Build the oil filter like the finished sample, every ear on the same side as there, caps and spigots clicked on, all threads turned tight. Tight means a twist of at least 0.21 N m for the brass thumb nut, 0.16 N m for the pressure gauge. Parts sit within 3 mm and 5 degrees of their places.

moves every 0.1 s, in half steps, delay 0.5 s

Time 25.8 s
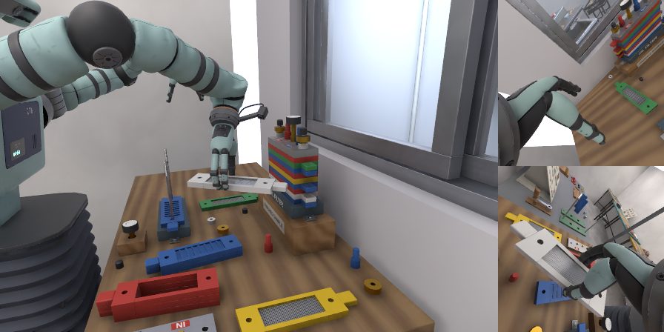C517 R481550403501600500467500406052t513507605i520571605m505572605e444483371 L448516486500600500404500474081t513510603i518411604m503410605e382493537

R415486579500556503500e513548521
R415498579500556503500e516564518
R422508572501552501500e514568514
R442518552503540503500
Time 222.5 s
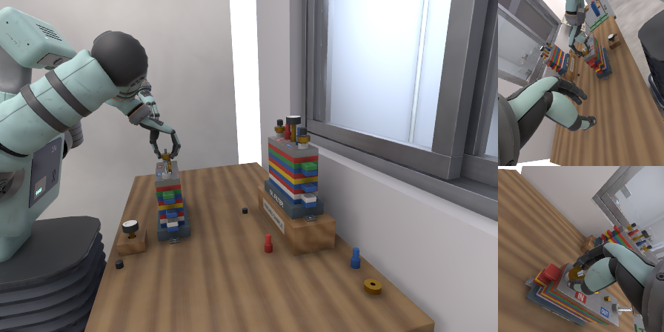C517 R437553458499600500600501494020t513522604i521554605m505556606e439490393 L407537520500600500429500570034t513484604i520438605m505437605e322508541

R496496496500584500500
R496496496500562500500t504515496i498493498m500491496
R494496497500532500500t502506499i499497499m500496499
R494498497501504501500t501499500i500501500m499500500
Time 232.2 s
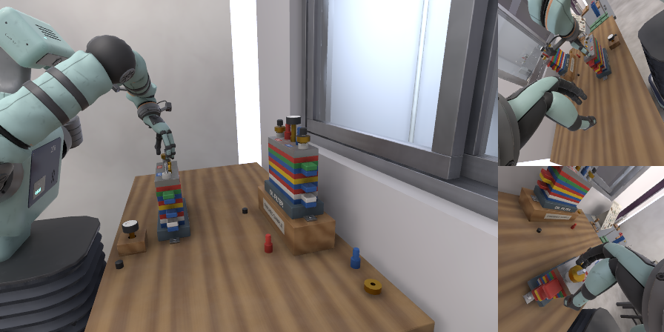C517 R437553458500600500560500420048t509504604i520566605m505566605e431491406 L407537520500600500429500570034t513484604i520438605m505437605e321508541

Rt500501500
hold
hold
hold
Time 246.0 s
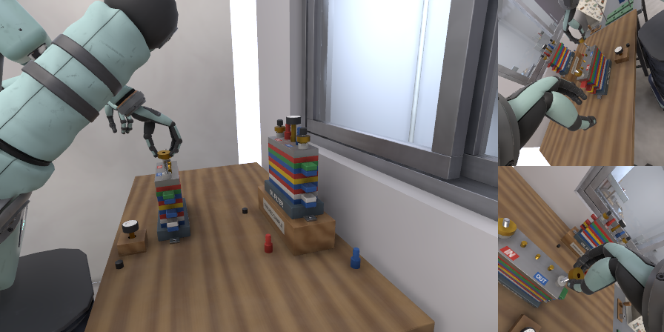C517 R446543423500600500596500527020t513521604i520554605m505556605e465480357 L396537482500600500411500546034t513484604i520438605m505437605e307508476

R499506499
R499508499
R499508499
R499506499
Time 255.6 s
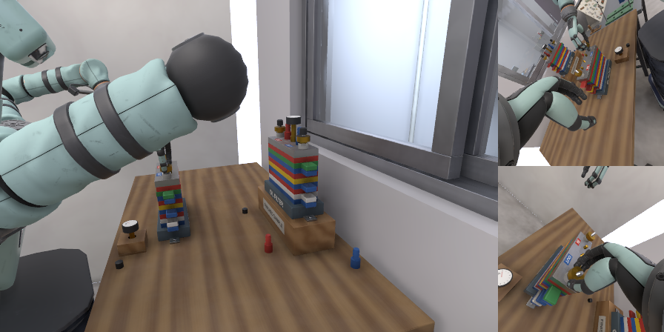C517 R446552423499600500484500599021t513522604i520555605m505557605e487502336 L396537482500600500411500546034t513484604i520438605m505437605e307508476

R500498497500606500500
R500498497500612500500
R501498496500614500500
R501498496499614499500
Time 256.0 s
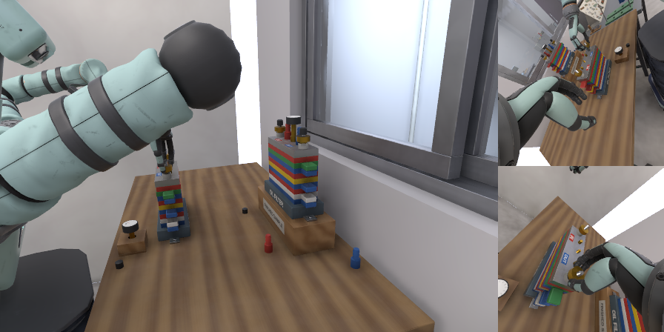C517 R446552423499600500517500599021t513523604i520555605m505557605e485496339 L396537482500600500411500546034t513484604i520438605m505437605e307508476

R500498494499614499500
R500498494500612500500
R500498494500612500500
R499498493500612500500
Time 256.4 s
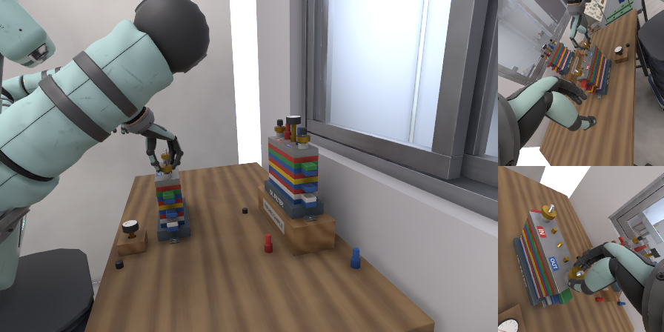C517 R446552423499600500584501554021t513522604i520555605m506557605e472486354 L395537482500600500411500546034t513484604i520438605m505437605e307508476

R499498493500612500500e479526547
R499498493500612500500
R497498494500612500500
R497498494501612501500e527550518
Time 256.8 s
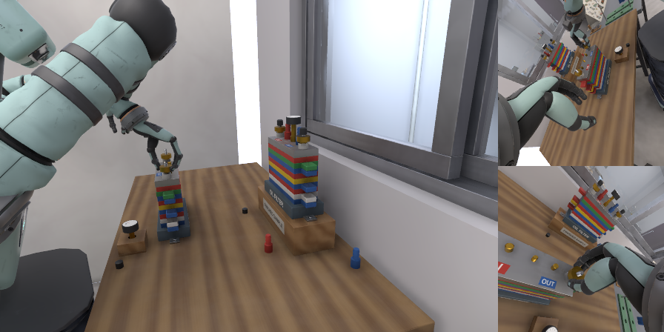C517 R446552423499600500596501471021t513522604i520555605m506556605e460483369 L396537482500600500411500546034t513484604i520438605m505437605e308508476

R497498494501612501500
R499498496500612503500
R499498496501612501500
R499500496501612501500t500516496i499493498m499492498e582600466
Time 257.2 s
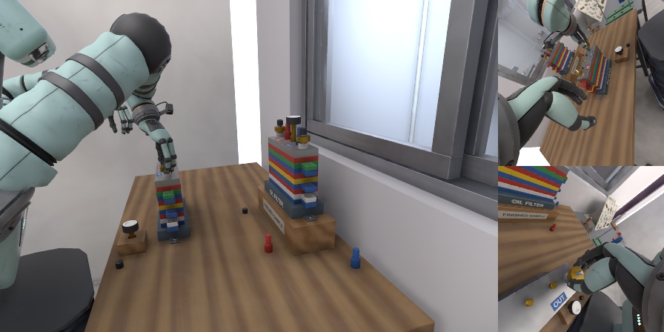C517 R446552423501600500540500409021t513522604i520555605m506556605e457489377 L396537482500600500411500546034t513484604i520438605m505437605e307508476

R497500497501612501500t500514497i499494498m499493498
R497500497501614501500t500516496i499493498m500492498
R497500497501614501500t501518495i499492498m500492497
R499500499501614501500t501520494m500491497
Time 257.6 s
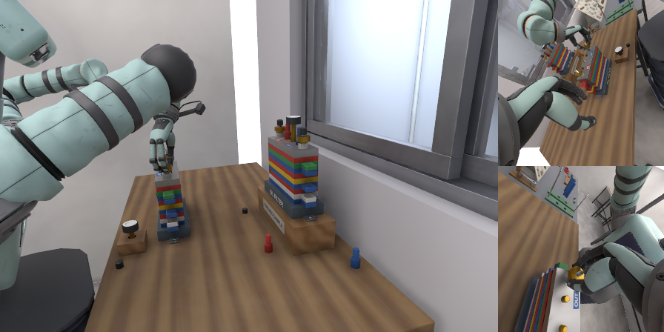C517 R446552423501600500458500409021t513522604i520555605m506556605e470503375 L396537482500600500411500546034t513484604i520438605m505437605e307508476

R499500499501614501500
R500500497503614500500
R500498497503614500500
R500500497501614501500e517528446
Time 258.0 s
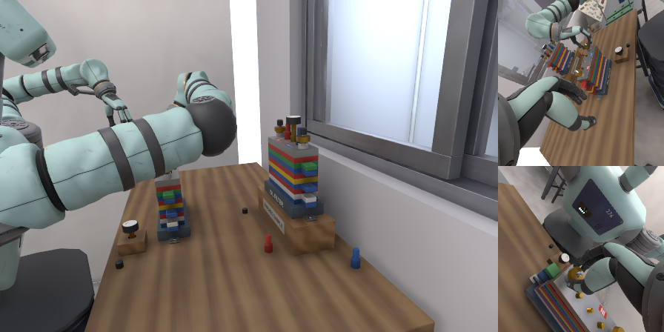C517 R446552422501600499404501472021t513521604i520554605m505556605e485524364 L396537482500600500411500546034t513484604i520438605m505437605e307508476

R500498497501602501500
R500498497503580500500
R501498499503550500500t502510498i499496499m500494498
Rt500501500i500499500m500499500
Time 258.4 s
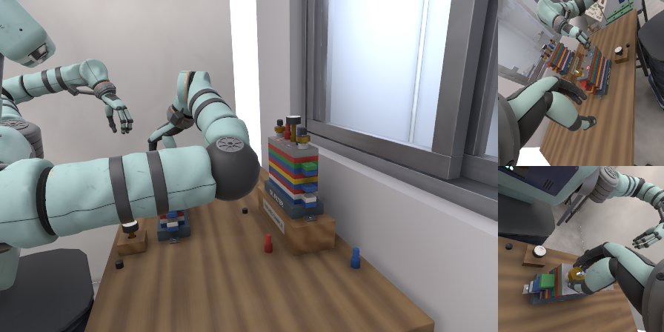C517 R446552422501600499416501555020t512522604i521554605m505556605e491535350 L396537482500600500411500546034t513484604i520438605m505437605e307508476

R500498497500494500500t500499500i500501500m500501500
R500498497500480500500t500499500i500501500m500501500
R500500497501458499500t500498500i500502500m500502500
R500500497500424497500t500498500i500502500m500503500
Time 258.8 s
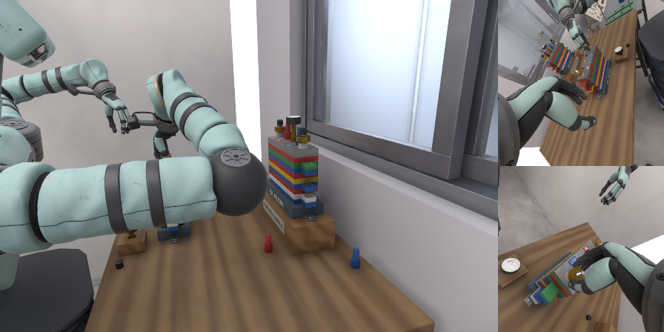C517 R446552423499600500462500593021t511522604i521554605m506557606e493536345 L395537482500600500411500546034t513484604i520438605m505437605e307508476

R500498497499402499500t500493499i499509499m500507499
R500496497500394500500t501495499i499510499
R499496499500392500500t501497500i499507500m500503500
R499496499501390499500i500501500
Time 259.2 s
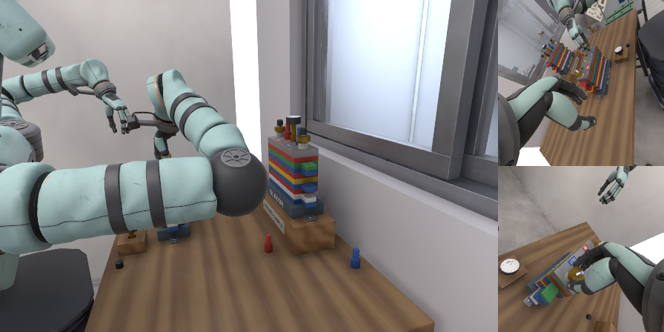C517 R446552422500600500448500586025t512519605i521557606m506559606e493536345 L396537482500600500411500546034t513484604i520438605m505437605e307508476

R499498499501390499500i500499500
R499498496501392499500
R499496496501392499500
R500496497501392499500
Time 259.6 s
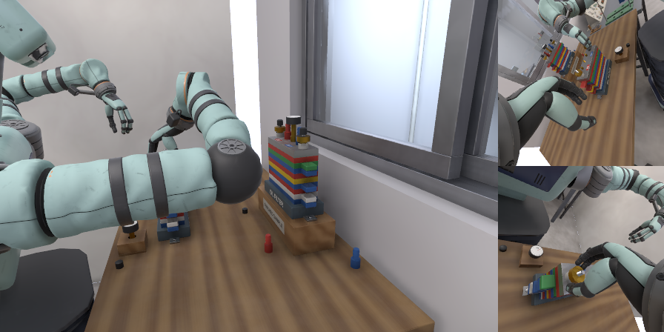C517 R446552422500600499403500525038t512514604i520566605m506565605e490531355 L396537482500600500411500546034t513484604i520438605m505437605e307508476

R500496497500392497500
R500498497500390497500
R499498496500390497500
R499496496501390499500
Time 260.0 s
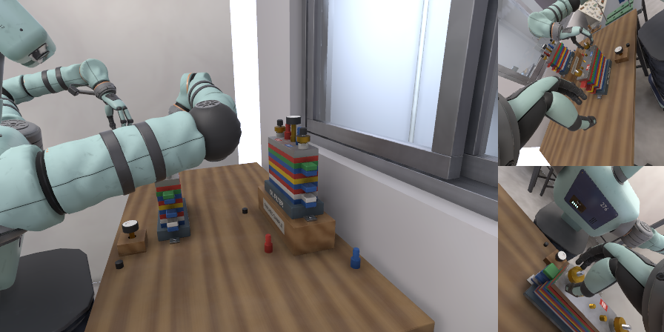C517 R446552422500600500416500445038t512514604i520565605m506565606e481517368 L396537482500600500411500546034t513484604i520438605m505437605e307508476

R501496496501390499500
R501498496501392499500
R500498497500392497500e483466486
R500496497500392497500
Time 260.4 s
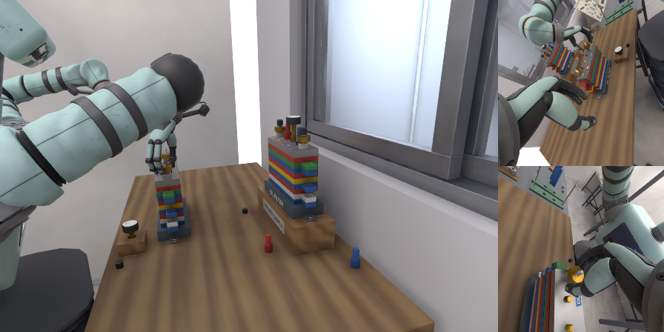C517 R446552423500600500482500402038t512514604i520565605m506565606e465499377 L396537482500600500411500546034t513484604i520438605m505437605e307508476

R500496497500392500500
R499498496500394500500
R499496496500394500500
R499496499500394500500e548500443
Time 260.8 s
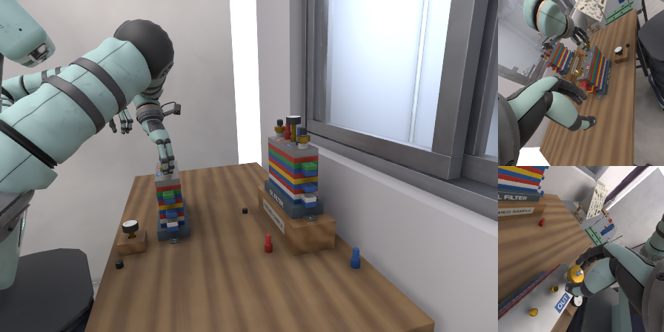C517 R446552423500600500561500420038t512514604i520565605m506565606e457488376 L396537482500600500411500546034t513484604i520438605m505437605e307508476

R499498499500408500500t500505500i500495500m500494500
R500498497500440500500
R499496496501470501500t500505500i500495500m500494499
R497496497501484501500t500504500i500496500m500494499
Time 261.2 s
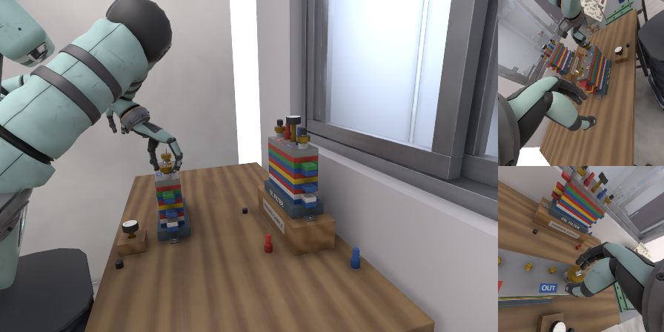C517 R446552422500600500600500491038t512514604i520565605m506565606e461483366 L396537482500600500411500546034t513484604i520438605m505437605e307508476

R499498499500492500500t500504500i500496500m500495500
R500498497t500504500i500496500m499500500
Rt500500499i499500500m500499500
Rt500507498i499498499m500496498
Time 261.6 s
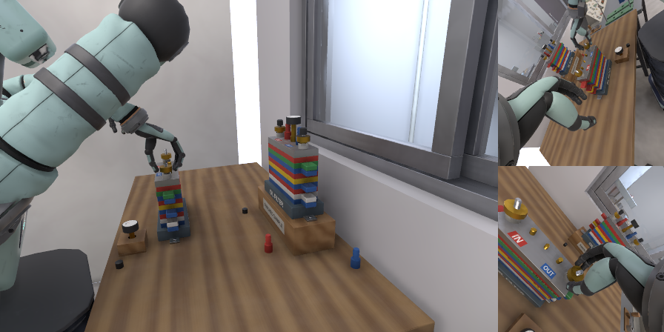C517 R446552422500600500592500540028t513518605i520560605m506559605e469484357 L396537482500600500411500546034t513484604i520438605m505437605e307508476

Rt501513497i499495499m500492498
R500498497500506500500t501513497i499494499m500492497
R500496497500516500500
R499498496500530500500
R499498496501544501500
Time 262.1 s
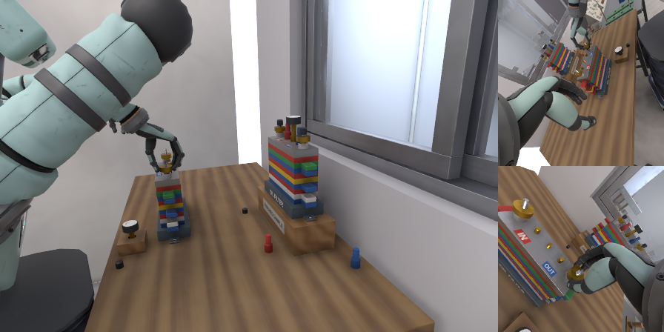C517 R446552423500600500590500543024t513521604i520558605m505558606e470484357 L396537482500600500411500546034t513484604i520438605m505437605e307508476

R500496497501562501500t500513496i499494498m499492497
R500498497500586500500t500512497m499493498
R500498497500604500500t500513497m499492498
R499496496500610500500t501516496e469520554
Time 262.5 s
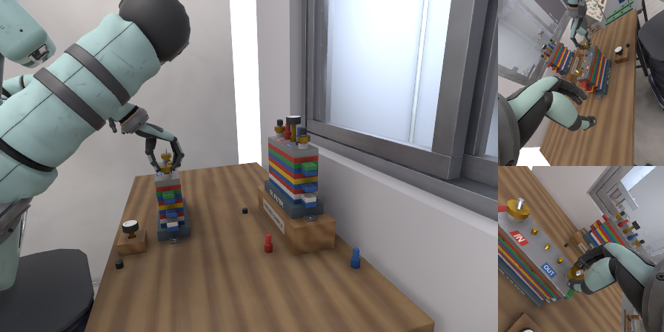C517 R446552423500600500595500531022t513522604i520557605m506557605e467484359 L396537482500600500411500546034t513484604i520438605m505437605e307508476

R500498494500610500500t501517495i499493498m500491496
R500498494500610500500t502518494m500490496
R500498494500608500500
R499498496500608500500m500491497
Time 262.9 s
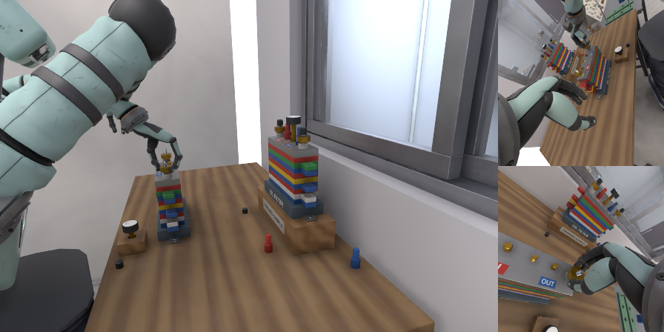C517 R446552423500600500595501470022t512522604i520556605m505556605e459484369 L396537482500600500411500546034t513484604i520438605m505437605e307508476

R499498496500610500500e544560507
R499498496501610501500
R500498494501610501500t500516496i499494499m499492497
R499498496500610500500t500514496
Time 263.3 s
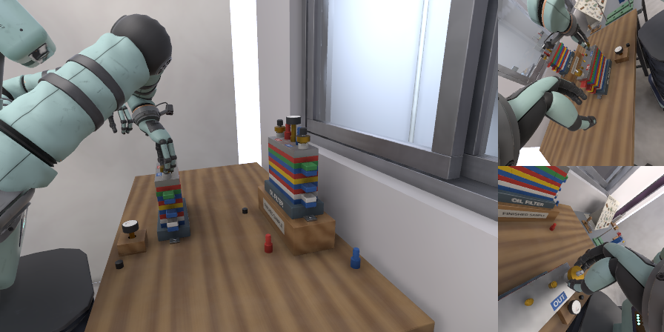C517 R446552423500600500541500409021t513522604i520556605m505556605e458490377 L396537482500600500411500546034t513484604i520438605m505437605e307508476

R499498496500610500500t500513496i500495499m500493497
R499500496500610500500t500513497i500496499
R499500496500610500500t501514497
R497498497500612500500t502516496i499495499m499492497
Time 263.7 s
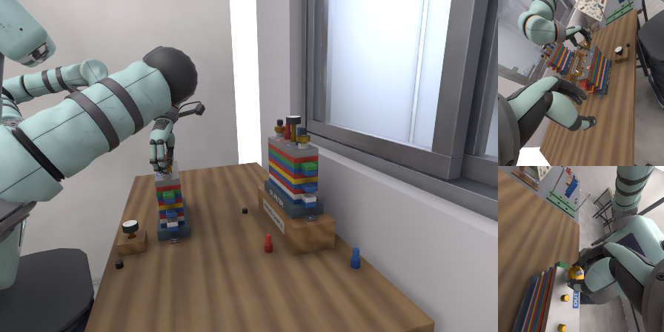C517 R446552423500600500460500408021t513522604i520556605m505556605e470504375 L396537482500600500411500546034t513484604i520438605m505437605e307508476

R497498497500612500500t503518495i499494499m499491497
R499498496501612501500t503519494i499494498
R497498497501610501500e523548443
R497498497500610500500m500490496
